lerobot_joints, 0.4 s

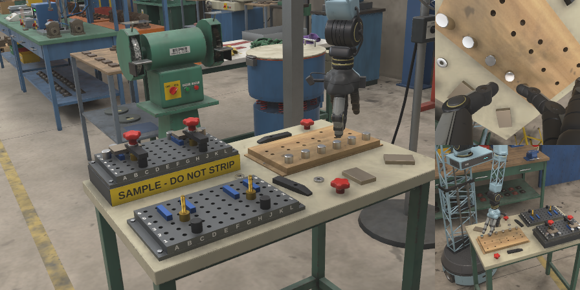R joints -1 63 -15 116 84 13 -17, 575 -115 90, 1 0 -100, 30 -95 0, 34, tips 0 -30 176, 30 125 157, 0 28 178, -30 125 157. Torso joints 841. Camera -29 1169 570, 60 -72 -35, -78 -63 -6
{"j1.pos": -1.1, "j2.pos": 63.2, "j3.pos": -15.0, "j4.pos": 115.6, "j5.pos": 83.8, "j6.pos": 13.3, "j7.pos": -16.7, "grip.pos": 22, "thumb_x.pos": 0.0, "thumb_y.pos": -29.8, "thumb_z.pos": 175.8, "index_x.pos": 30.3, "index_y.pos": 124.6, "index_z.pos": 157.1, "middle_x.pos": 0.0, "middle_y.pos": 27.7, "middle_z.pos": 177.8, "ring_x.pos": -30.3, "ring_y.pos": 124.8, "ring_z.pos": 156.9, "t1.pos": 840.7}

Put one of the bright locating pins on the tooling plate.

{"j1.pos": 5.8, "j2.pos": 65.1, "j3.pos": -14.3, "j4.pos": 113.7, "j5.pos": 82.7, "j6.pos": 12.9, "j7.pos": -27.7, "grip.pos": 23, "thumb_x.pos": 0.0, "thumb_y.pos": -30.1, "thumb_z.pos": 175.8, "index_x.pos": 30.3, "index_y.pos": 124.6, "index_z.pos": 157.4, "middle_x.pos": 0.0, "middle_y.pos": 27.8, "middle_z.pos": 177.7, "ring_x.pos": -30.3, "ring_y.pos": 124.8, "ring_z.pos": 157.1, "t1.pos": 841.5}
